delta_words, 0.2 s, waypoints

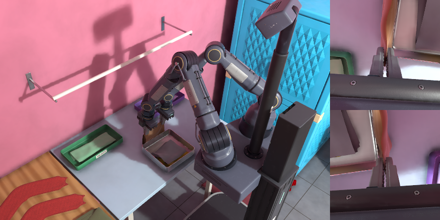R 6 1232 1350, -9 99 10, -67 -14 73, 3. L -80 1233 1271, -9 99 10, 67 13 -73, 5. Base. Camera 1351, 1 65 76, 100 -2 0

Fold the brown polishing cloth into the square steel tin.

R right 16 down 7 near 18 tipaway 1 tipleft 1 close 3 L right 16 down 7 near 18 tipaway 1 tipleft 1 open 2 B500500500
